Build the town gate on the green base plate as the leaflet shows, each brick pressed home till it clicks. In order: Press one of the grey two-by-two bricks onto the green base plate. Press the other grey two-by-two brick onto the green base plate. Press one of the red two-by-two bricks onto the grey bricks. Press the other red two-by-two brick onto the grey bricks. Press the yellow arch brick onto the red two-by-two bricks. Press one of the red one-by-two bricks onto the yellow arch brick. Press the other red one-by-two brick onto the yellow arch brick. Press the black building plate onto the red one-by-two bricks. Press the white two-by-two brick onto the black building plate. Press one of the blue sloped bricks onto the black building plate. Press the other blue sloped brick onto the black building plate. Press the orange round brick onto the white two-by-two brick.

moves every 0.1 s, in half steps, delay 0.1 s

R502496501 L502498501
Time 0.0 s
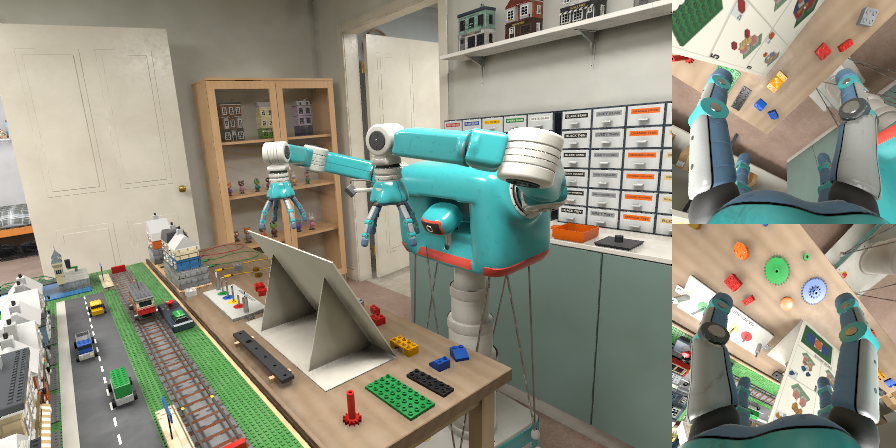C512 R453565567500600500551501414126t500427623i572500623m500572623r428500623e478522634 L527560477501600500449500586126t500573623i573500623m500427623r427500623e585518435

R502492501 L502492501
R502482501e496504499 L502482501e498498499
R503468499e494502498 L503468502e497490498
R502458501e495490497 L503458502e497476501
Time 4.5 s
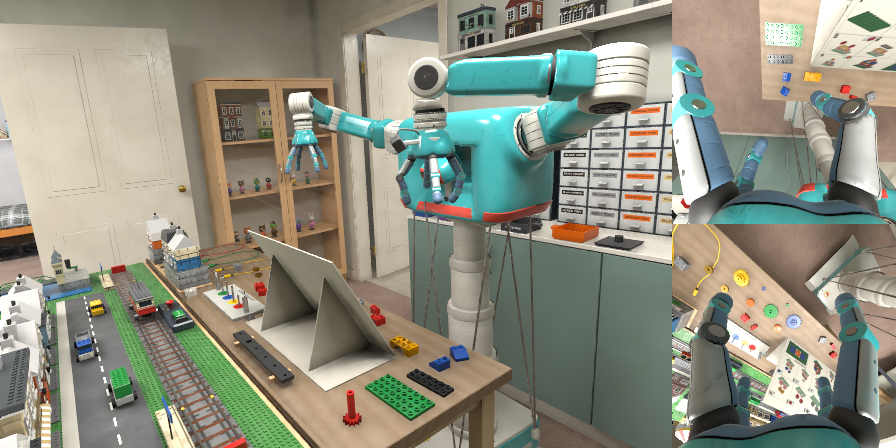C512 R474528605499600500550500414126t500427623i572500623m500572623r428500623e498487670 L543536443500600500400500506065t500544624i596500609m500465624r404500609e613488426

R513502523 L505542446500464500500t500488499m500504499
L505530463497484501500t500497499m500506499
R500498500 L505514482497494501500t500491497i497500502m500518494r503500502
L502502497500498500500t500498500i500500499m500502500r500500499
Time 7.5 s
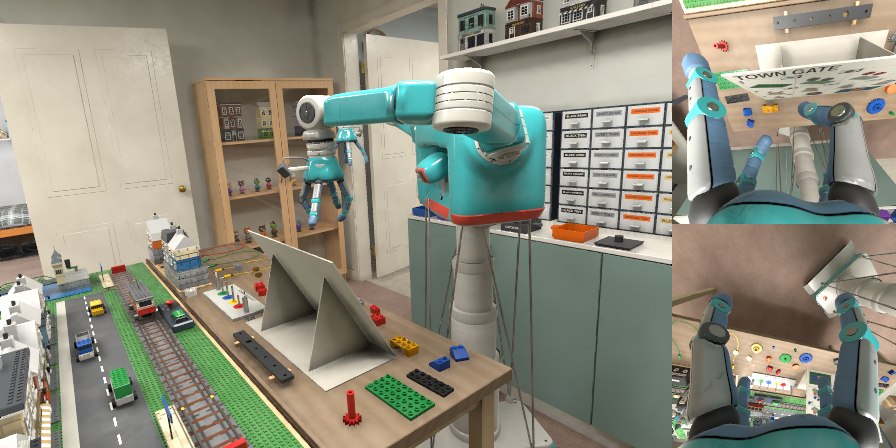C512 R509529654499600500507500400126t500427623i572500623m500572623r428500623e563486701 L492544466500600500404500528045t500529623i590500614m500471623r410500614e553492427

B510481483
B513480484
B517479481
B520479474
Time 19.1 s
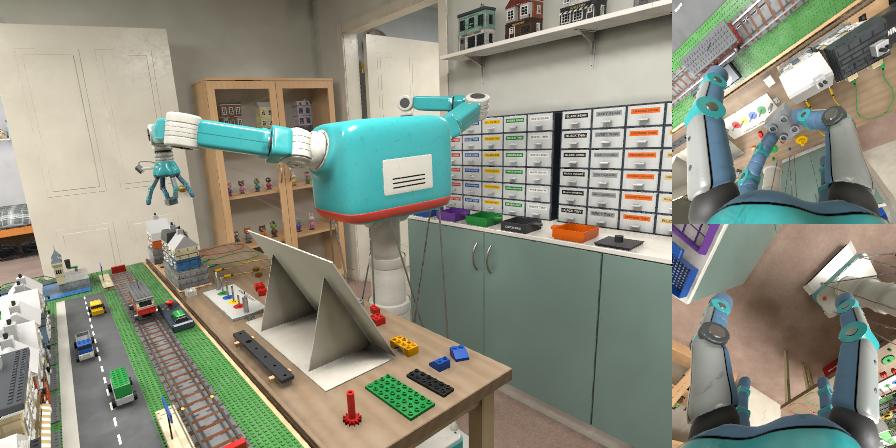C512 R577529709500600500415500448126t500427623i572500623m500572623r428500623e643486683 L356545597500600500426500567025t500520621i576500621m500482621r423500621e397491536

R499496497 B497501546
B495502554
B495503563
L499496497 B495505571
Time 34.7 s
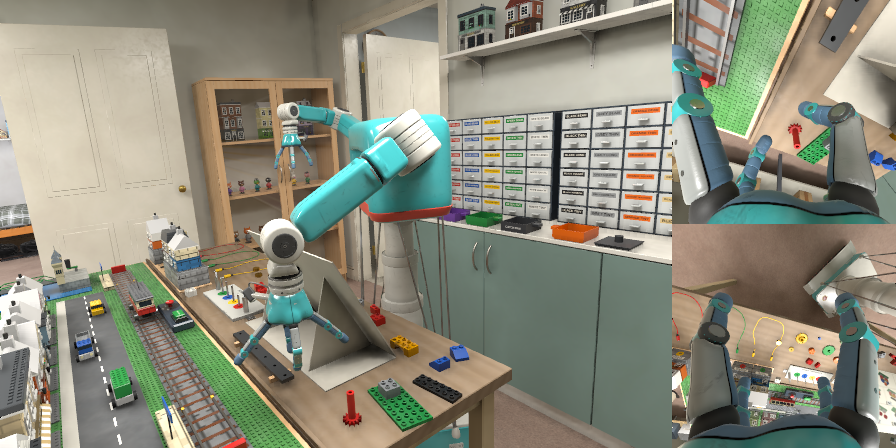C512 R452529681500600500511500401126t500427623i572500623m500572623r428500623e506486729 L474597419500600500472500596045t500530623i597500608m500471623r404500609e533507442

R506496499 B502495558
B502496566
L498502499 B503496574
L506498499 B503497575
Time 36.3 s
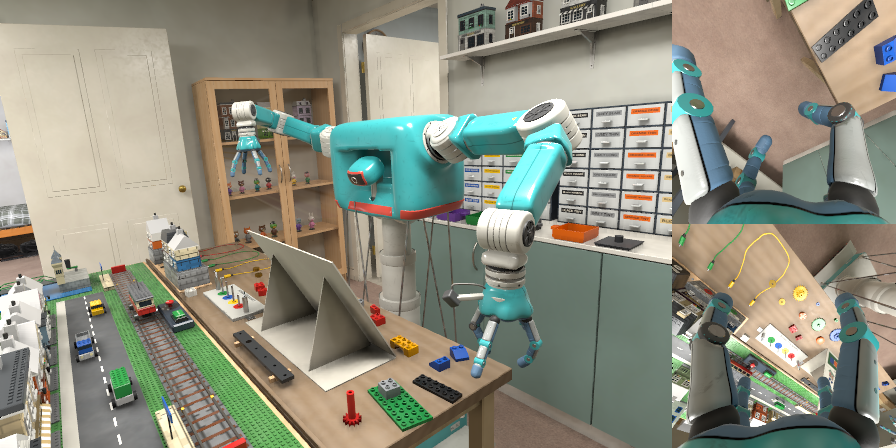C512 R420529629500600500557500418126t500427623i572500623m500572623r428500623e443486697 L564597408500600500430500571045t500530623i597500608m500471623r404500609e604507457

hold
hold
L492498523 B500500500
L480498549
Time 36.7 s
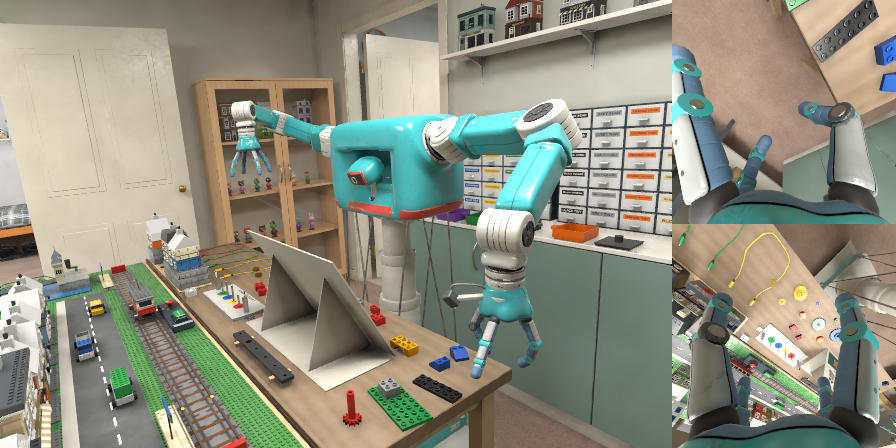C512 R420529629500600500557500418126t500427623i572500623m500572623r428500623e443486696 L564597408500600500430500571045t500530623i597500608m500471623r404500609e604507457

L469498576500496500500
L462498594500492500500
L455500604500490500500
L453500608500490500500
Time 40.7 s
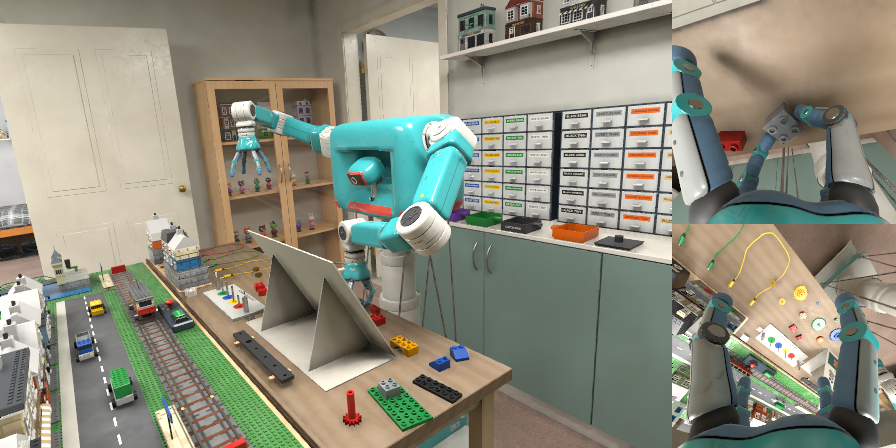C512 R420529629500600500557500418126t500427623i572500623m500572623r428500623e443486696 L507623536500600500409500541033t500523623i596500608m500477623r407500611e545556475

Lt500490496i496500504m500515493r499500499
Lt500484493i495500504m500522488r502500502
Lt500486494i495500504m500519491r505500504
L502486501t500487494i495500504m500517492r505500504
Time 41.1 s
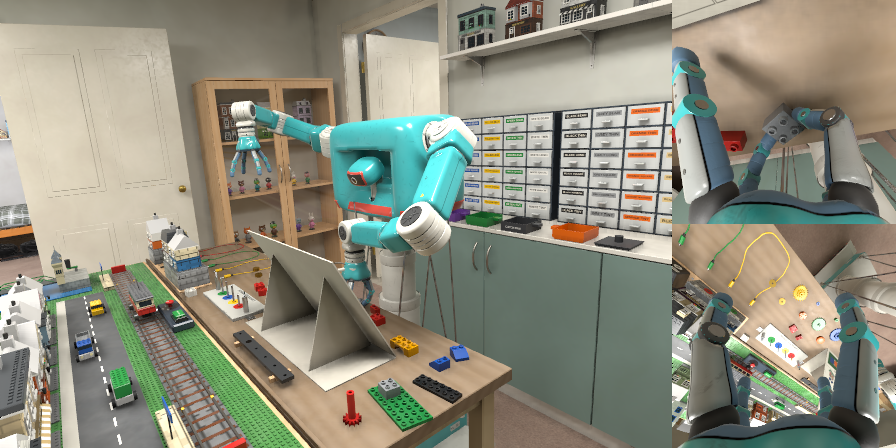C512 R420529629500600500557500418126t500427623i572500623m500572623r428500623e443486696 L507623536500600500409500541026t500520623i594500611m500480622r406500611e545556475

L502472501t500486493i495500504m500521490r505500504
L500458500t500479488i494500504m500530481r506500504
L500452500t500478487i494500504m500531480
L502458501t500477486i494500504m500531479
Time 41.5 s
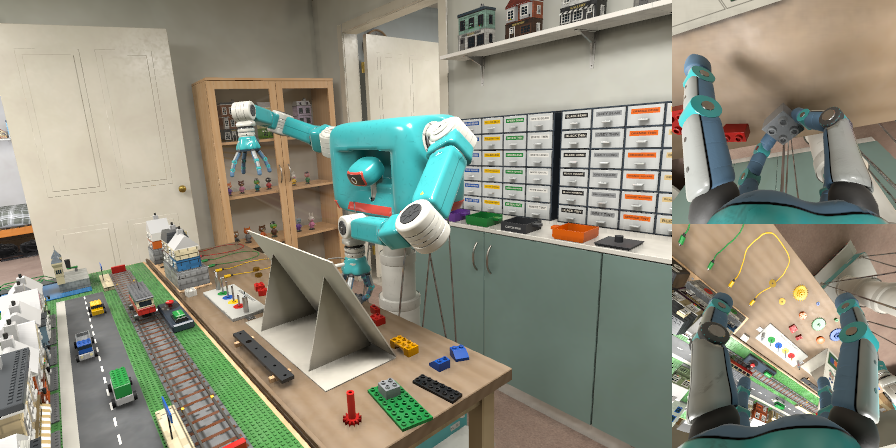C512 R420529629500600500557500418126t500427623i572500623m500572623r428500623e443486696 L507618536500600500409500541025t500520622i588500616m500481622r413500616e544554474

L502472501i494500503r504500502
L500486500r504500502
Li497500502r505500502
Lt500478487i496500502r505500502
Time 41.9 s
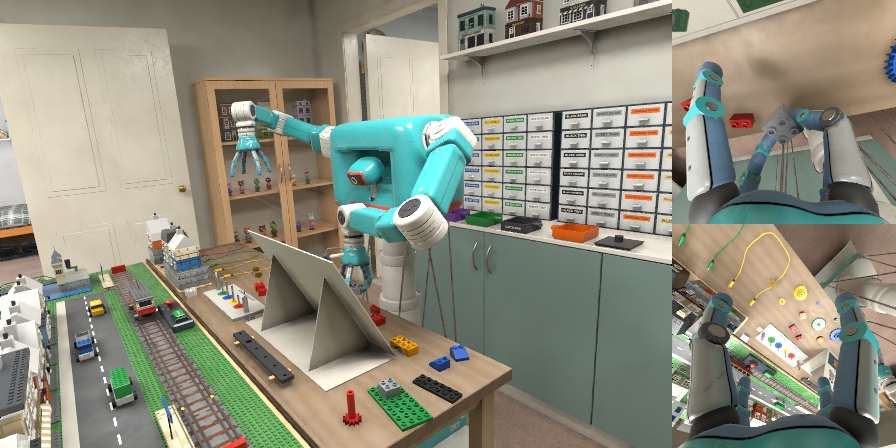C512 R420529629500600500557500418126t500427623i572500623m500572623r428500623e443486696 L507612536500600500409500541025t500519622i580500620m500481622r418500619e543552473

Lr505500502
L502494501i499500500
L501474498i499500500
L501450491
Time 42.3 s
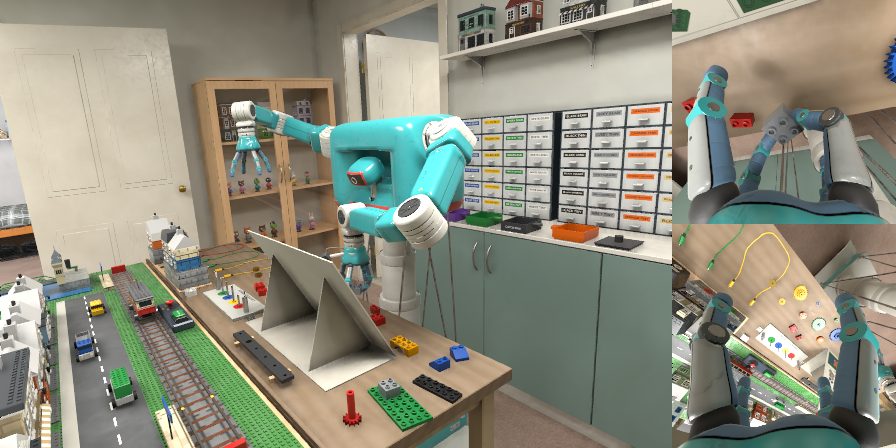C512 R420529629500600500557500418126t500427623i572500623m500572623r428500623e443486696 L508611536500600500409500541025t500519622i577500621m500481622r424500621e543552473

L504440469500506500500
L510444444500512500500
L519462417500516500500
L526478395500518500500
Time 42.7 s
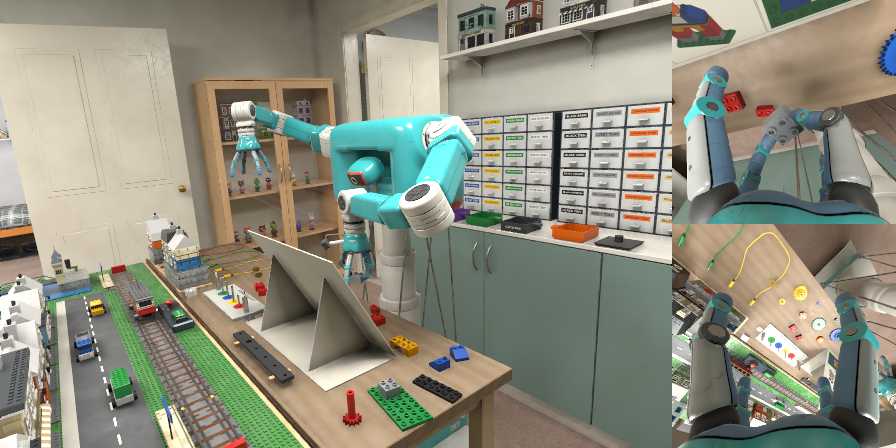C512 R420529629500600500557500418126t500427623i572500623m500572623r428500623e443486696 L509600527500600500411500546025t500519622i576500621m500481622r424500621e545544467

L536484387500518500500
L544482390499520502500e606428455
L548474395499520502500e606420467
L550466396498518499500
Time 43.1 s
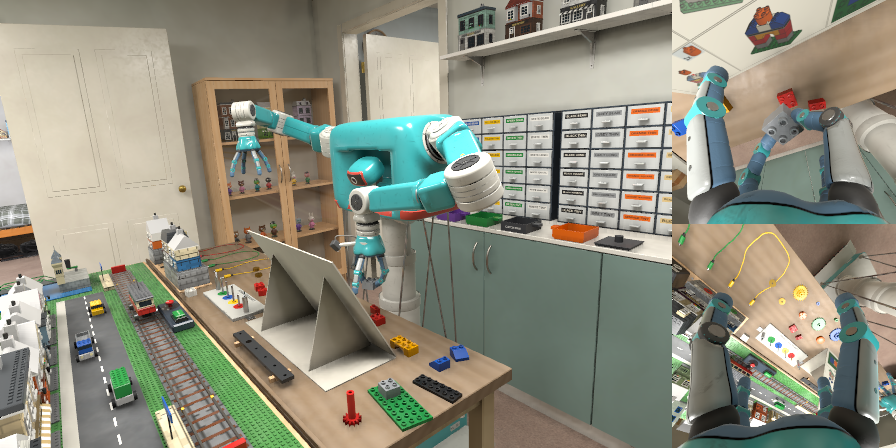C512 R420529628500600500557500418126t500427623i572500623m500572623r428500623e443486696 L517596503499600500419499558025t500519622i576500621m500481622r424500621e566529455

L551462397498518499500
L550462399500520500500
L545466396500520500500
L540472392500518500500
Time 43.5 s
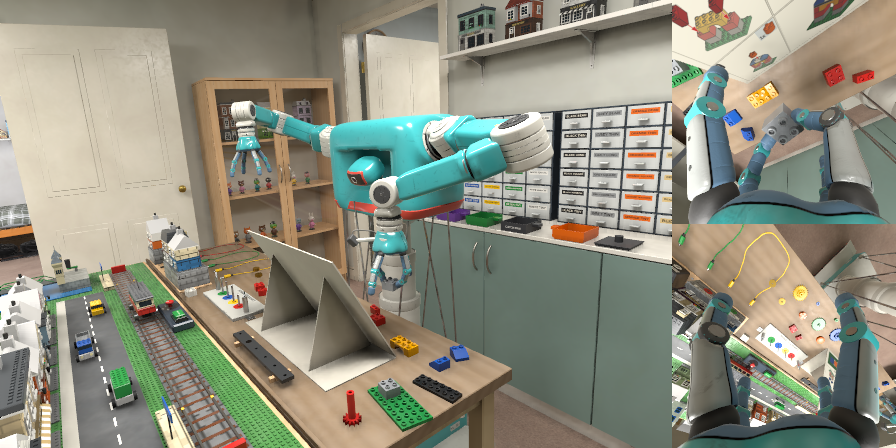C512 R420529629500600500557500418126t500427623i572500623m500572623r428500623e443486696 L528589480499600500428499569025t500519622i576500621m500481622r424500621e589512453

L531482388500518500500
L521494385500520500500
L507512385500520500500
L496528387499520502500
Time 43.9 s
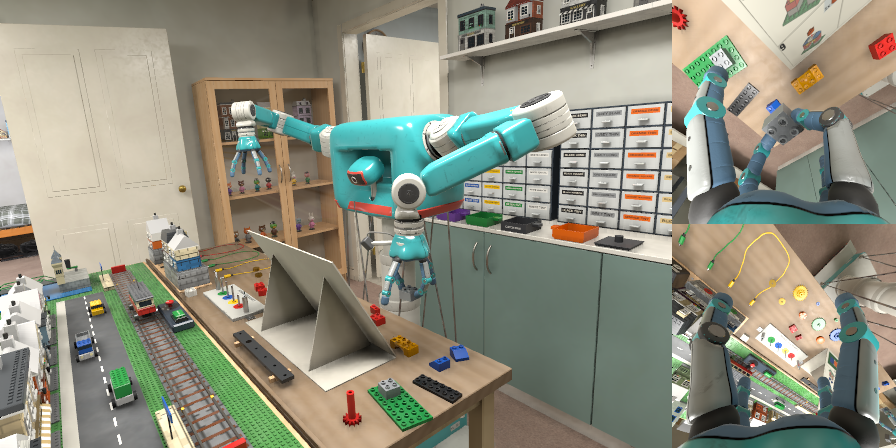C512 R420529629500600500557500418126t500427623i572500623m500572623r428500623e443486696 L534587455498600501438498578025t500519622i576500621m500481622r424500621e601503456

L485542392498520499500
L479550397500520500500
L475560404499518502500e441548487
L473568410499518502500e432558491
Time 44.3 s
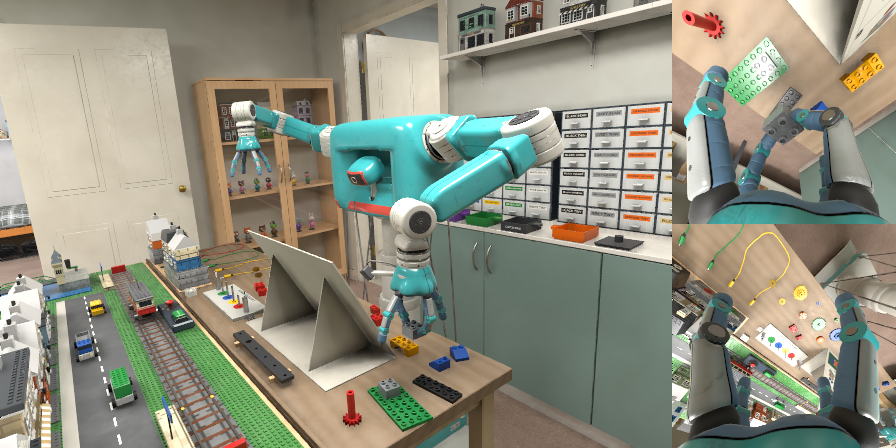C512 R420529629500600500557500418126t500427623i572500623m500572623r428500623e443486696 L530597432498600502450497586025t500519622i576500621m500481622r424500621e594510454

L473570425499516502500
L479574441498512499500
L485560461497506501500
L493544481
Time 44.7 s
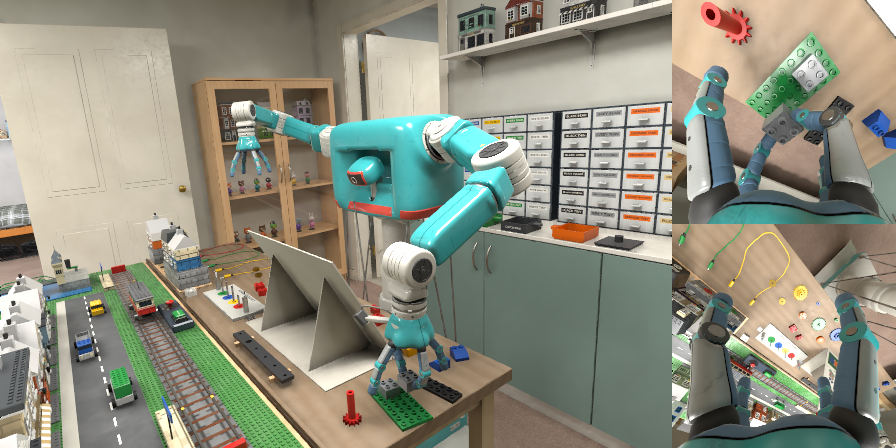C512 R420529628500600500557500418126t500427623i572500623m500572623r428500623e443486696 L525613417498600502459498591025t500519622i576500621m500481622r424500621e580524453

L500524493
L501508498
L500500500
L500498500
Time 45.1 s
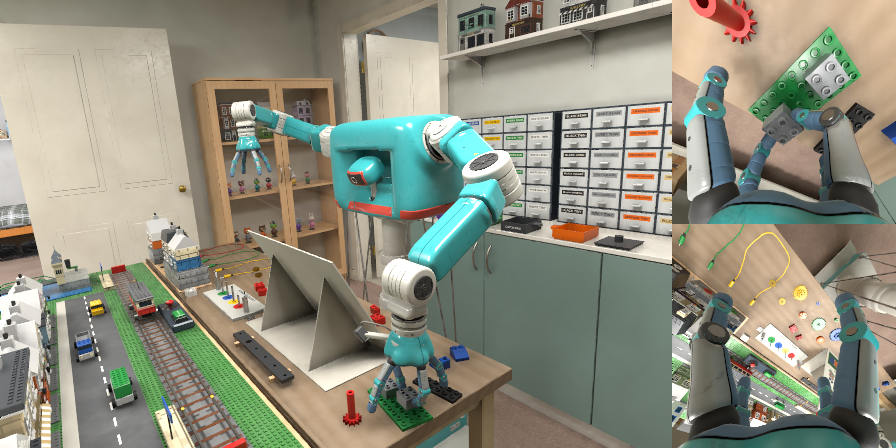C512 R420529629500600500557500418126t500427623i572500623m500572623r428500623e443486696 L524618415497600501459498591025t500519622i576500621m500481622r424500621e575529454

hold
hold
L499504502501500498500
L497510501
L497512501
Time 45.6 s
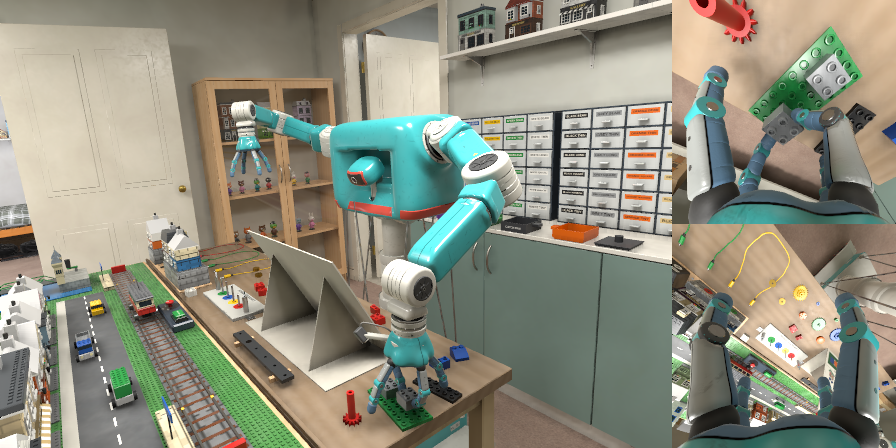C512 R420529629500600500557500418126t500427623i572500623m500572623r428500623e443486696 L524619415498600501459498591025t500519622i576500621m500481622r424500621e575530455

L500510500
L502506501
L502506501
L502508501
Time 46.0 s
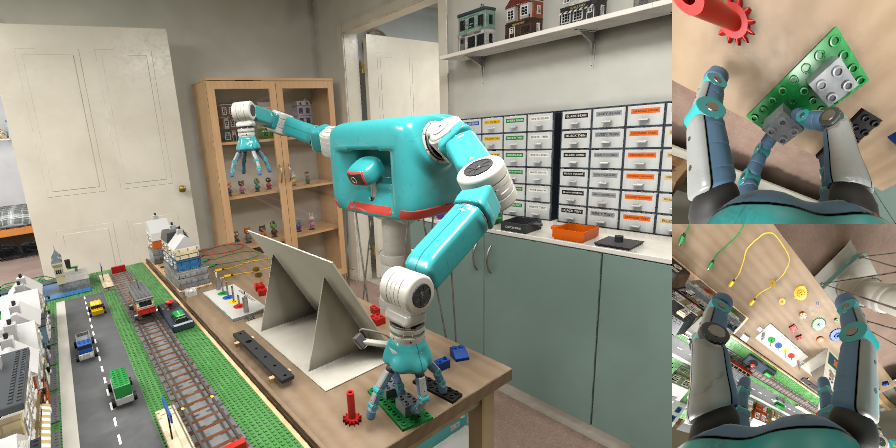C512 R420529629500600500557500418126t500427623i572500623m500572623r428500623e443486696 L524621415498600501459498591025t500519622i576500621m500481622r424500621e573532455

L502512501
L502518501t500477486i499500500m500531480
L502524501
hold
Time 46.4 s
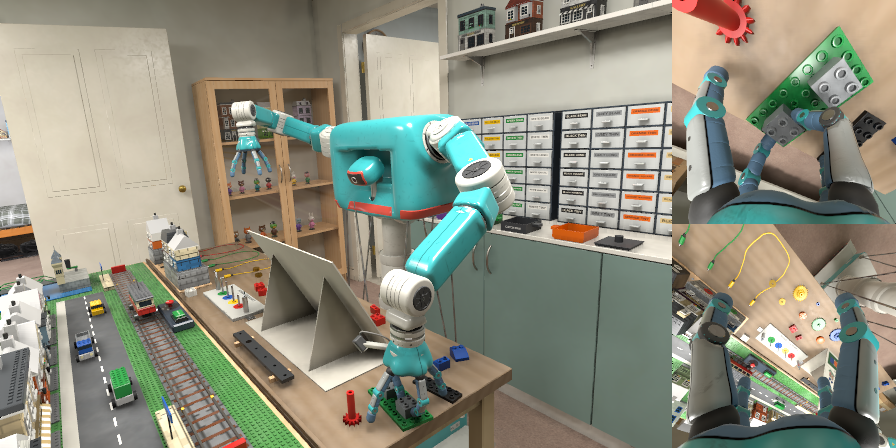C512 R420529629500600500557500418126t500427623i572500623m500572623r428500623e443486696 L524623415498600501459498591025t500519622i576500622m500481622r424500621e572533456

hold
hold
hold
hold
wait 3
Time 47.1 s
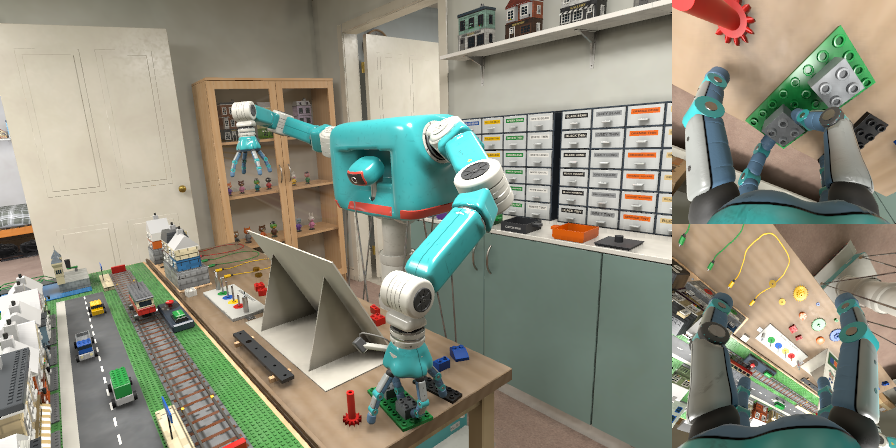C512 R420529629500600500557500418126t500427623i572500623m500572623r428500623e443486696 L524623415497600501459498591025t500519622i575500622m500481621r424500621e572533456

hold
hold
hold
hold
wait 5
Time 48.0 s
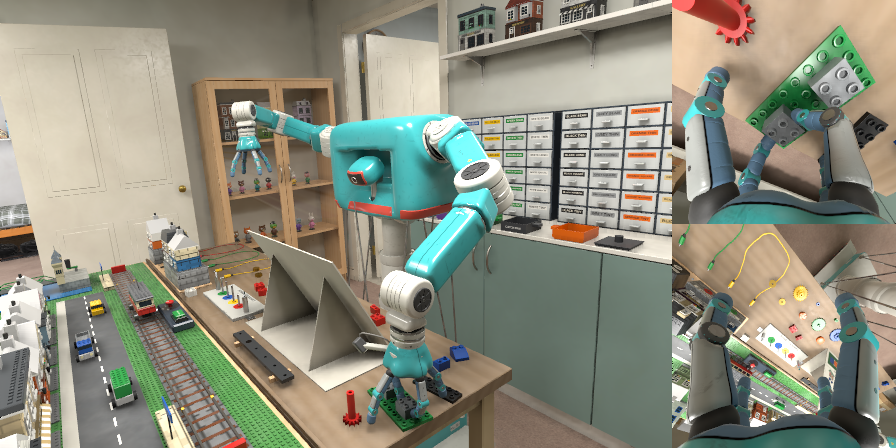C512 R420529629500600500557500418126t500427623i572500623m500572623r428500623e443486696 L524623415497600501459498591025t500519622i575500622m500481621r424500621e572533456

hold
hold
hold
hold
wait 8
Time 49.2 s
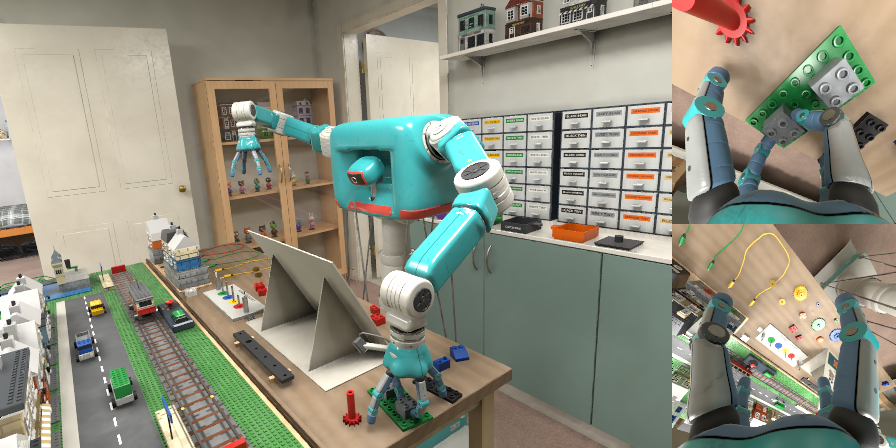C512 R420529629500600500557500418126t500427623i572500623m500572623r428500623e443486696 L524623415497600501459498591025t500519622i575500622m500481621r424500621e572533456

hold
hold
hold
hold
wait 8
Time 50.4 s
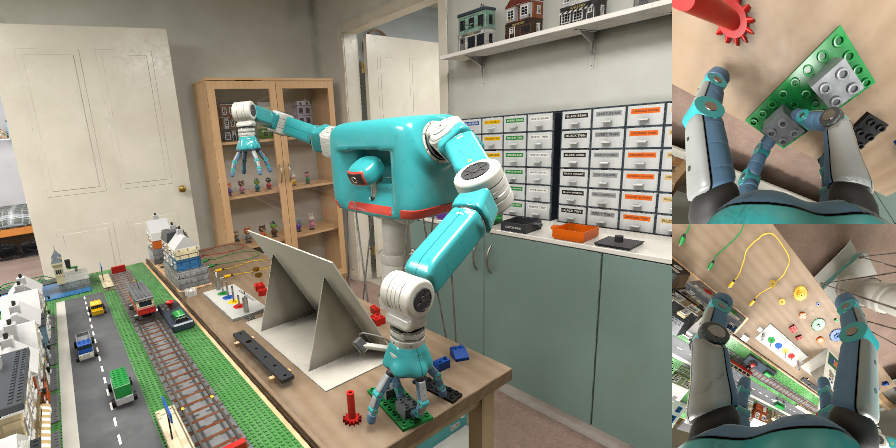C512 R420529629500600500557500418126t500427623i572500623m500572623r428500623e443486696 L524623415497600501459498591025t500519622i575500622m500481621r424500621e572533456

hold
hold
hold
hold
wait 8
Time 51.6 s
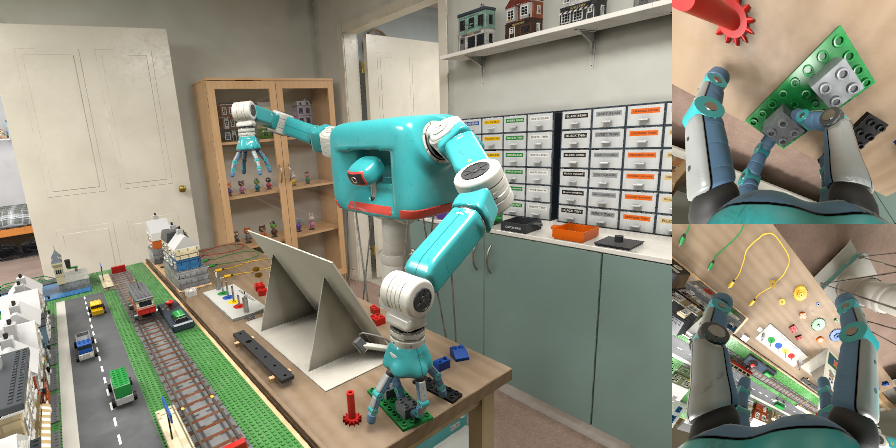C512 R420529629500600500557500418126t500427623i572500623m500572623r428500623e443486696 L524623415497600501459498591025t500519622i575500622m500481621r424500621e572533456

hold
hold
hold
hold
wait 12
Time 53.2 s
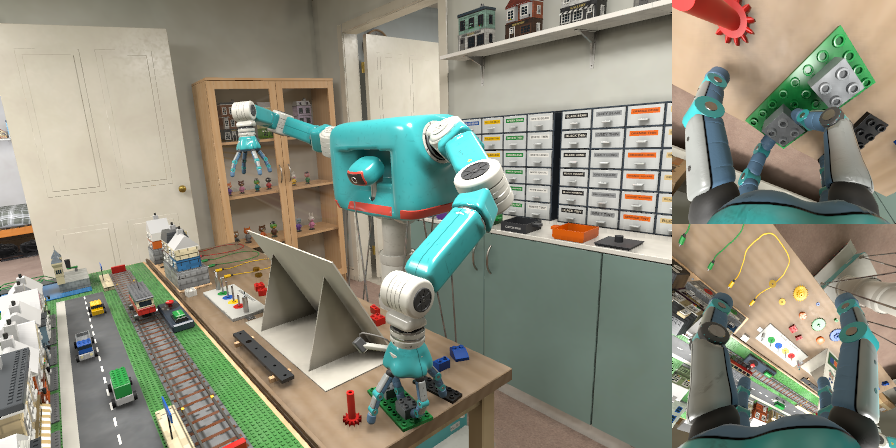C512 R420529629500600500557500418126t500427623i572500623m500572623r428500623e443486696 L524623415497600501459498591025t500519622i575500622m500481621r424500621e572533456

hold
hold
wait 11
L503508502t500484492m500523488
L503502502t500495498m500508497
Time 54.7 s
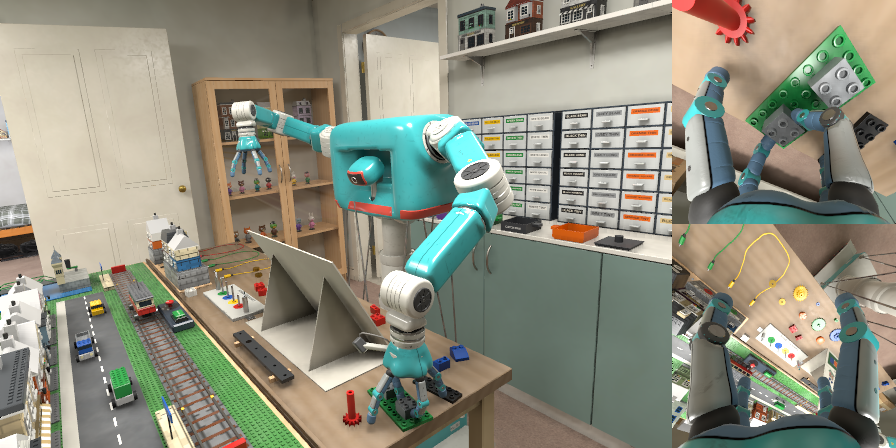C512 R420529629500600500557500418126t500427623i572500623m500572623r428500623e443486696 L524623415497600501459498591025t500519622i575500622m500481621r424500621e572533456

L503500502t500501500m500499500
L503496502t500502500m500498500
L503492502t500503500m500498500
L502484501t500504500i501500499m500496500r499500499
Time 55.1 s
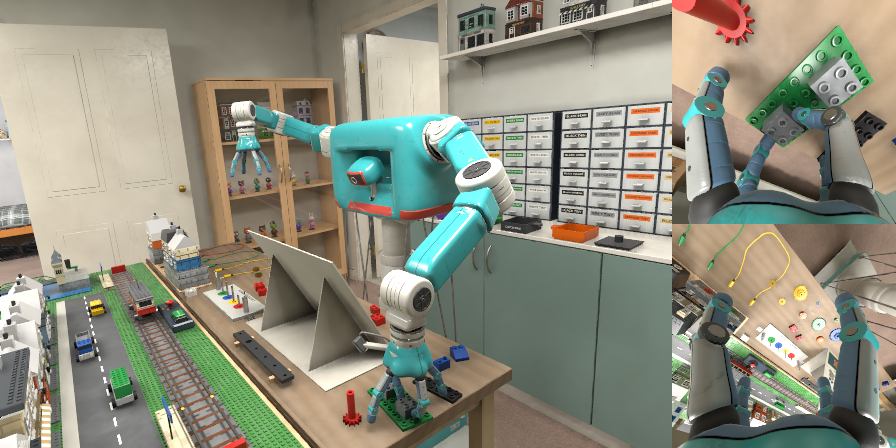C512 R420529629500600500557500418126t500427623i572500623m500572623r428500623e443486696 L524623415498600501459498591029t500521622i575500622m500478622r424500621e572533455

L502466504500496500500t500506500i511500495m500493500r490500495
L505444511500490500500t500505501i513500493m500494501r488500493
L516424527500474500500t500504501i515500491r486500491
L527412546500456500500i511500492m500498501r491500494
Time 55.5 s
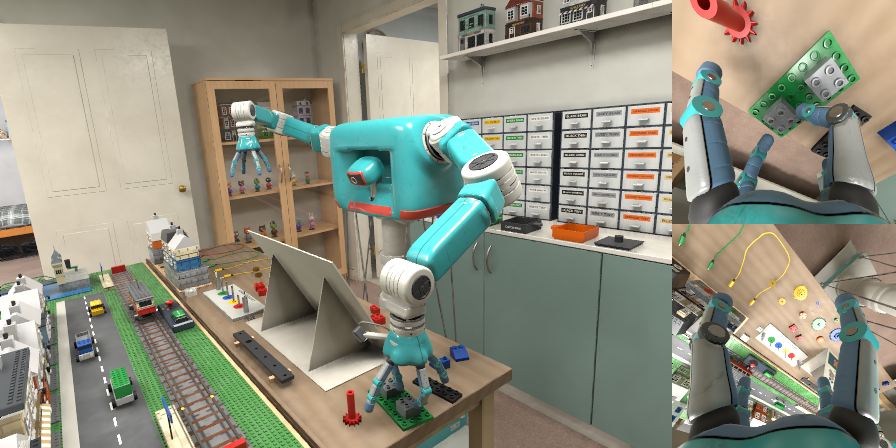C512 R420529628500600500557500418126t500427623i572500623m500572623r428500623e443486696 L524616416498600501456498590041t500527622i583500618m500473622r417500618e576528454

L536416569500446500500r494500496
L538426587500442500500i505500496m500499500r496500497
L535442602501442498500r496500497
L527454611501442498500
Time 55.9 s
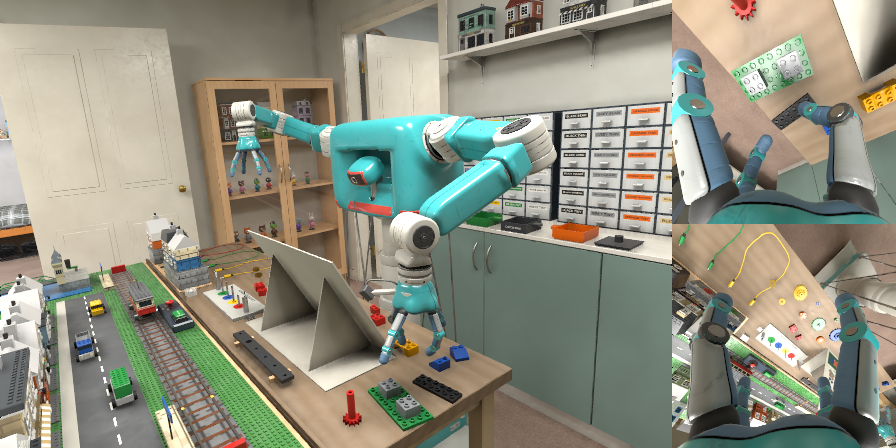C512 R420529629500600500557500418126t500427623i572500623m500572623r428500623e443486696 L531599430498600500426499567044t500529623i594500610m500471623r408500611e592512454

L513468619503440499500r497500498
L500480623502440501500
L489494622500440500500
L478502620503440499500
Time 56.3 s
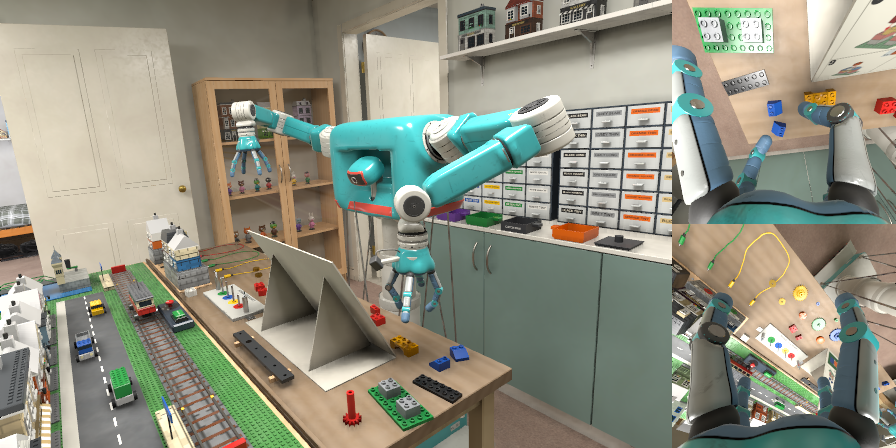C512 R420529629500600500557500418126t500427623i572500623m500572623r428500623e443486696 L534591455499600499404499529045t500529623i596500609m500471623r403500608e600505456

L471512620503440499500e449538486
L468518618502440501500
L466524617502440501500
L465530614503442499500
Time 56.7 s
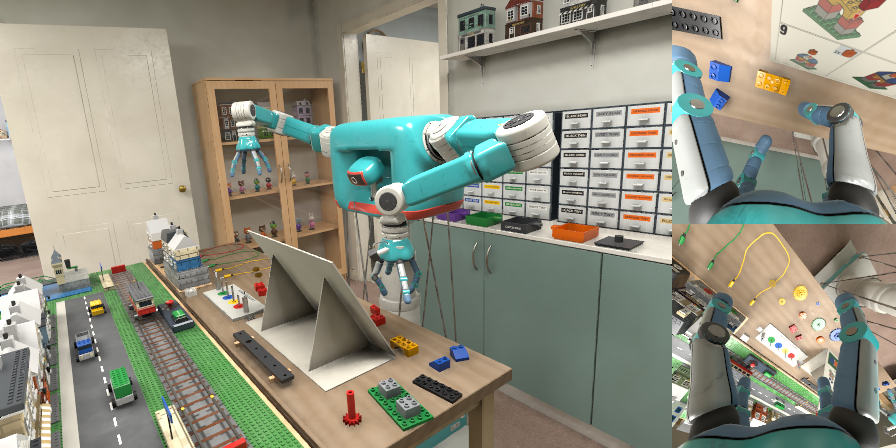C512 R420529629500600500557500418126t500427623i572500623m500572623r428500623e443486696 L528594481499600499401499485045t500529623i596500609m500471623r403500608e590513453

L468538603501446498500
L471544587500454500500
L482546560502472501500
L492542533e473538516
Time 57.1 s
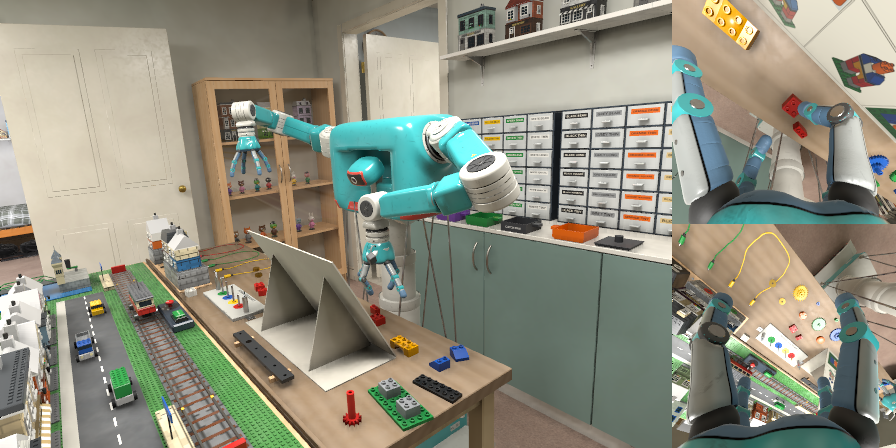C512 R420529629500600500557500418126t500427623i572500623m500572623r428500623e443486696 L521602503500600500414500449045t500529623i596500609m500471623r403500608e573532455

L498524513e487516508
hold
L500498500
hold
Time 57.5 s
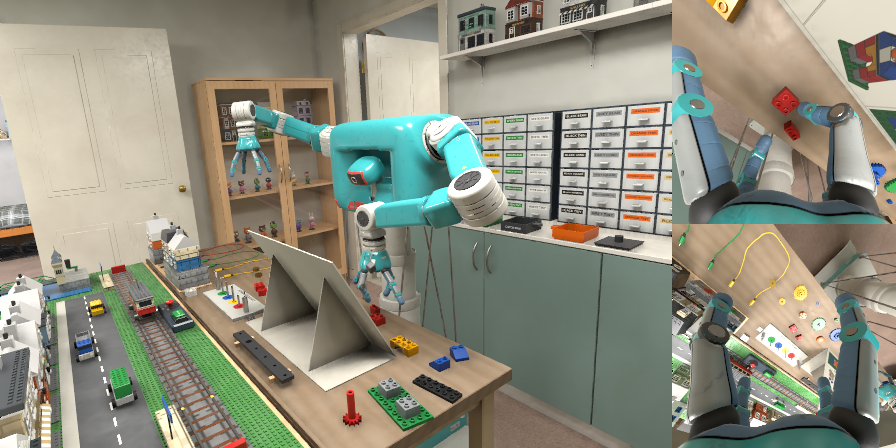C512 R420529629500600500557500418126t500427623i572500623m500572623r428500623e443486696 L520608508500600500416500445045t500529623i596500609m500471623r403500608e569537457

L500502500
L499518502
L498536503
L501544503500502500500
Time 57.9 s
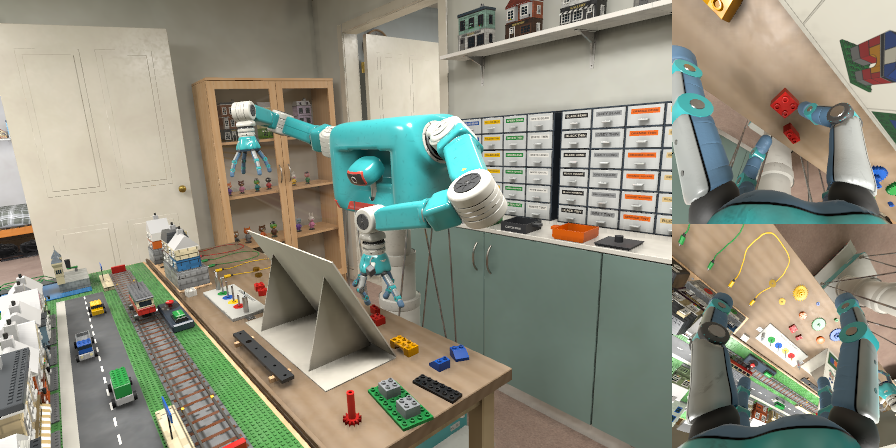C512 R420529629500600500557500418126t500427623i572500623m500572623r428500623e443486696 L519611508500600501416500445045t500529623i596500609m500471623r403500608e569538458

L501546503
L499542502
L500534500t500498500m500503500
L502522501t500495498i499500501m500508498r501500501
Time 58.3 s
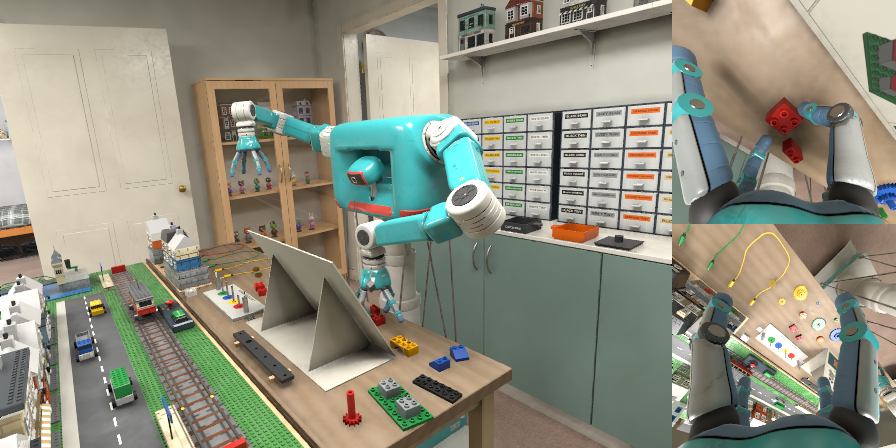C512 R420529629500600500557500418126t500427623i572500623m500572623r428500623e443486696 L519621508500600501416501446045t500529623i596500609m500471623r403500608e569544460

L502512501t500498500i501500500m500502500r501500500
L500504500t500493498i499500501m500509497r501500501
L500500500t500501501i500500499m500498501r499500499
hold
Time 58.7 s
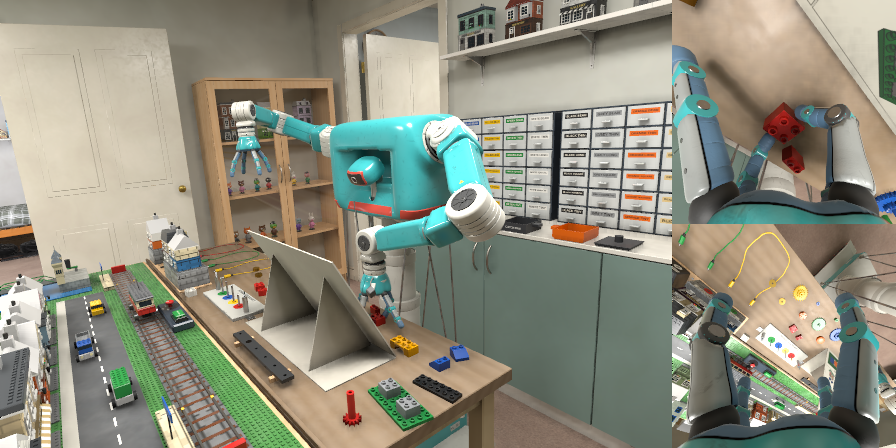C512 R420529629500600500557500418126t500427623i572500623m500572623r428500623e443486696 L519624508500600501416500446032t500523622i595500609m500478622r406500610e569546461

Lt500499501m500501501
Lt500496500
Lt500495500i503500497m500504500
Lt500497499i503500497m500505499r499500499
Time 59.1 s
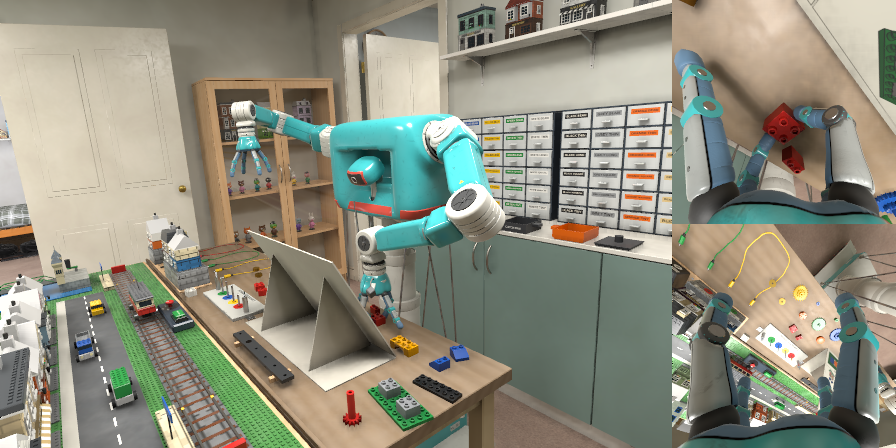C512 R420529629500600500557500418126t500427623i572500623m500572623r428500623e443486696 L519624508500600501416500446031t500522623i593500611m500477623r405500610e569546461

Lt500490495i501500499m500516493r501500501
Lt500483491i499500501m500525486r503500503
L502496501t500483491i497500503m500525486r506500504
L502484501i496500503m500523487r507500505
L500472500t500481490i496500503m500526485r505500504
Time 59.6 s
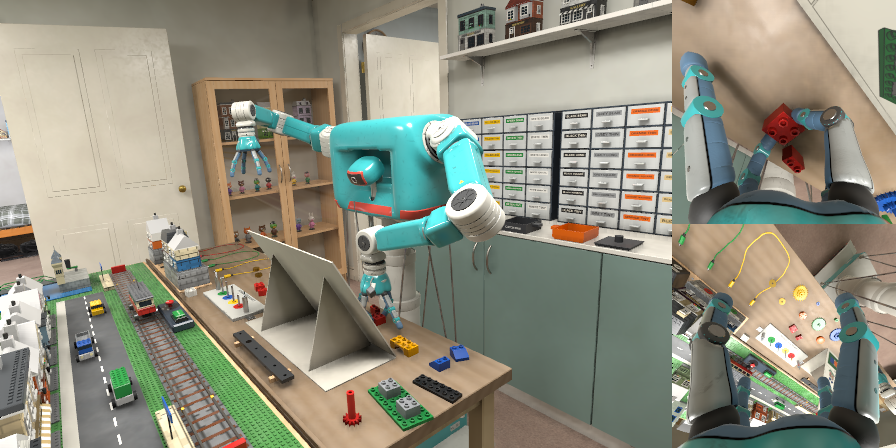C512 R420529629500600500557500418126t500427623i572500623m500572623r428500623e443486696 L519623509500600501416500446026t500520622i590500614m500481622r410500614e569546461

L501458498t500479488i496500503m500529482r506500504
L502452501t500478488m500530481
L502460501e492476490
L500474500r504500502
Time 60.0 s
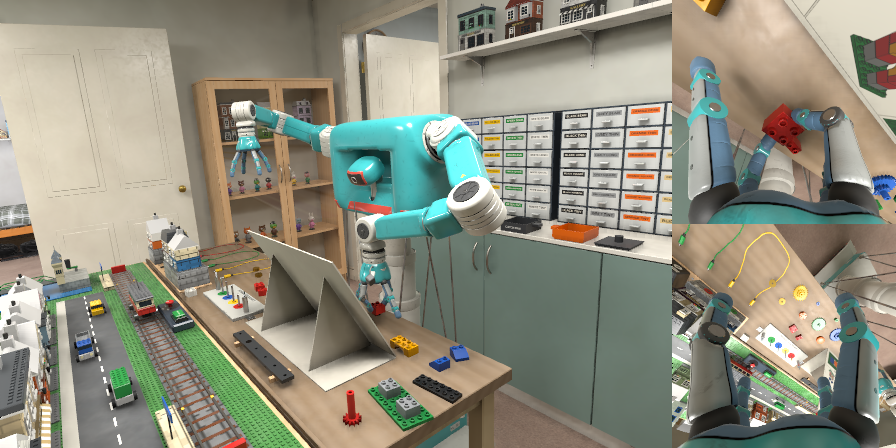C512 R420529629500600500557500418126t500427623i572500623m500572623r428500623e443486696 L519615508500600500416500446025t500519622i586500617m500481622r417500618e569543459

L500486500m500530480r504500502
Lr504500502
Lr504500502
L502498501
L502494501i499500500r503500501
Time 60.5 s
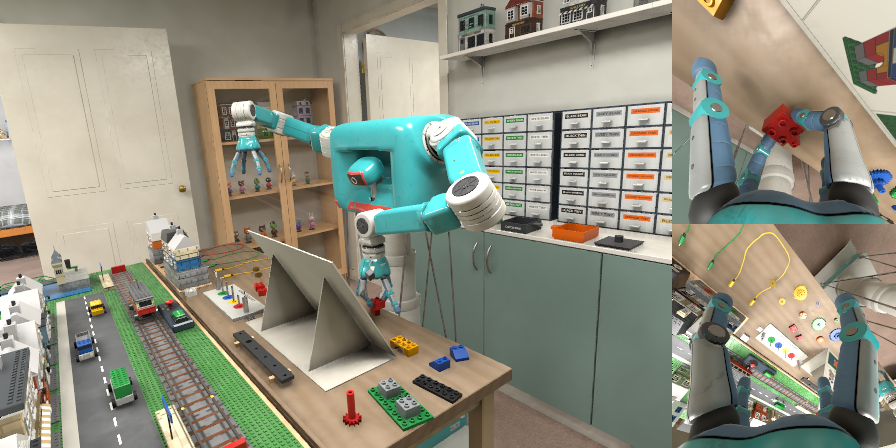C512 R420529629500600500557500418126t500427623i572500623m500572623r428500623e443486696 L519612508500600500416500446025t500519622i585500617m500481622r421500620e568540458

L504474498
L508452488499494502500
L523442465497480501500i496500502
L538442439500468500500i494500503
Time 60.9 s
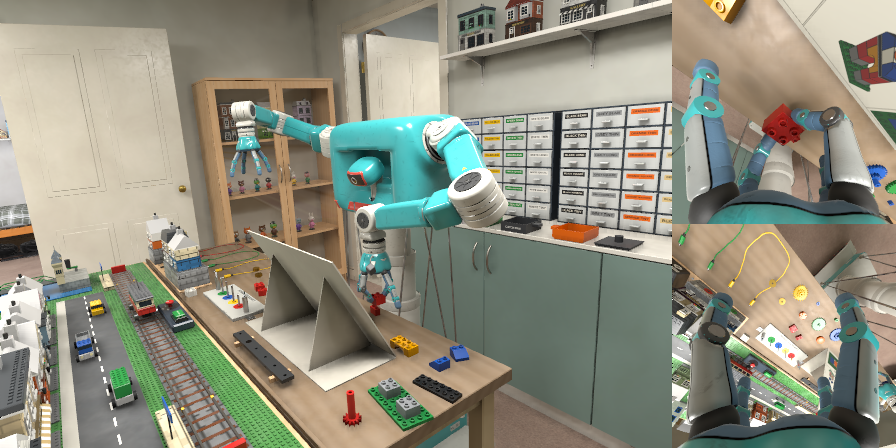C512 R420529629500600500557500418126t500427623i572500623m500572623r428500623e443486696 L520607507500600500417500444025t500519622i584500618m500481622r424500622e570537457

L550456418500462500500
L554472404500458500500i495500502
L553486398500456500500
L551494394500458500500e577434510
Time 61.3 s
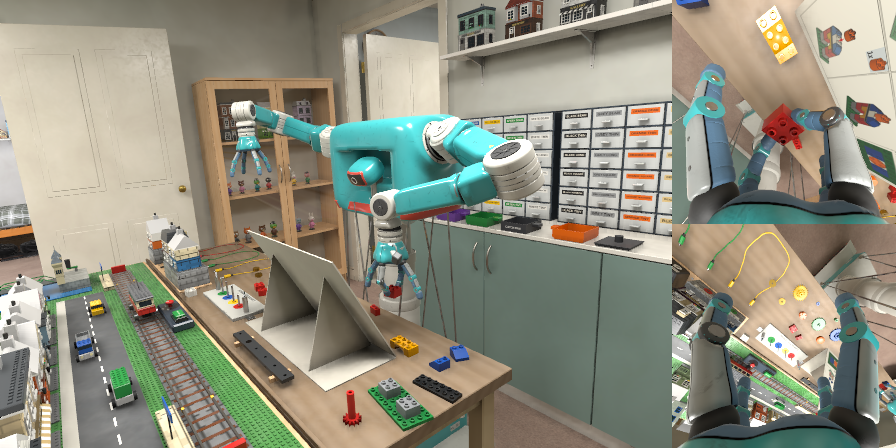C512 R420529629500600500557500418126t500427623i572500623m500572623r428500623e443486696 L530598490500600500436500424025t500519622i578500621m500481622r424500622e588523454

L546496391500458500500e559440513
L540496389498456499500e547452512
L531494388498456499500e527468510
L520492386500458500500
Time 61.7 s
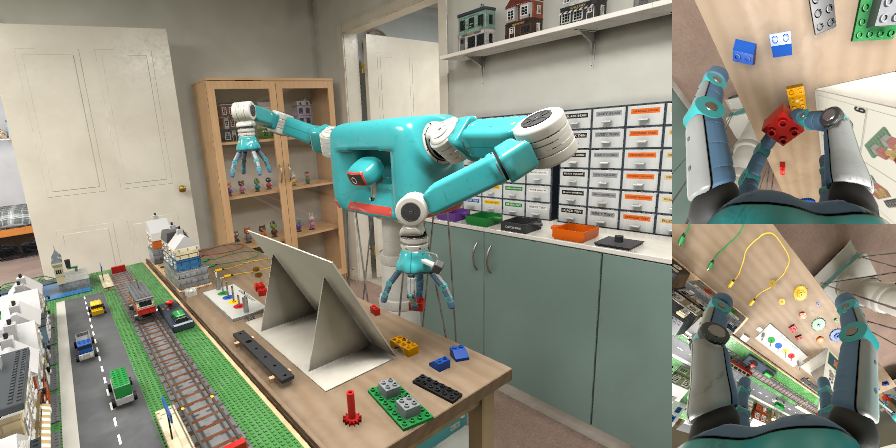C512 R420529629500600500557500418126t500427623i572500623m500572623r428500623e443486696 L539598470500600500460500408025t500519622i576500621m500481622r424500622e603510456

L507488385500458500500
L494484386500458500500
L480488389500458500500
L464494392497456501500
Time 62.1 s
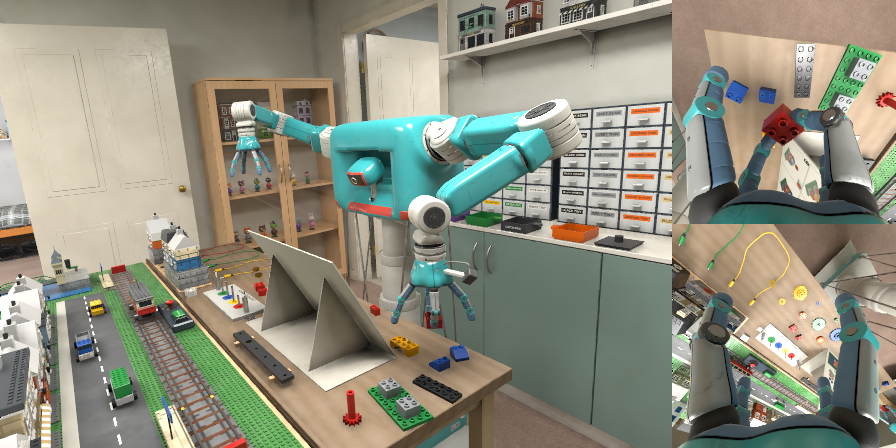C512 R420529629500600500557500418126t500427623i572500623m500572623r428500623e443486696 L542596441501600500496500400025t500519622i576500621m500481622r424500622e603507457

L449512404498456499500
L438532416500458500500
L440554439500462500500
L450566462498470499500
